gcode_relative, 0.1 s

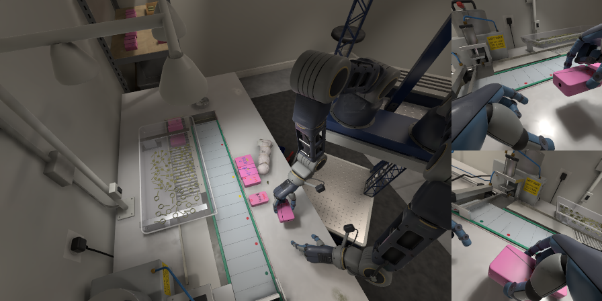R 613 -231 79, 34 29 -89, 64 -77 -1, 32, tips 12 9 105, 13 68 105, 5 37 53, -9 36 48. L 676 -130 51, -47 -47 -75, -71 71 0, 44, tips 13 0 105, 13 -78 105, 5 -36 62, -8 -33 56. Camera 966 -238 839, -51 -33 -79, -49 87 -5

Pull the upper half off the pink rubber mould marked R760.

T1 G91 G1 X3.5 Y14.1 Z-11.3 A0.3 B0.4 C2.3 S16.4
T2 G91 G1 X0.0 Y0.0 Z0.0 A0.0 B0.0 C0.0 S44.6
